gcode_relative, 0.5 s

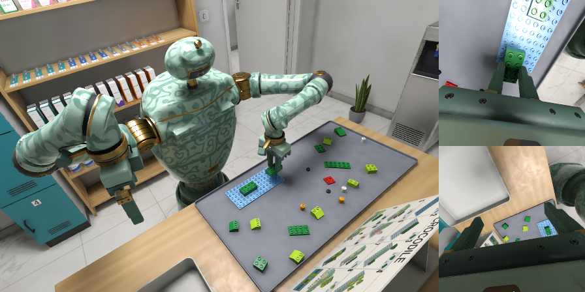R 440 -365 1152, -1 -1 -100, -96 29 0, 110. L 404 126 883, 0 0 -100, -100 -1 0, 25. Base. Camera 855 -390 1542, -66 42 -62, 61 78 -13

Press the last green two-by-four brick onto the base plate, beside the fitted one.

T2 G91 G1 X-17.5 Y-36.8 Z-15.6 A-0.1 B0.0 C-4.4 S0.0
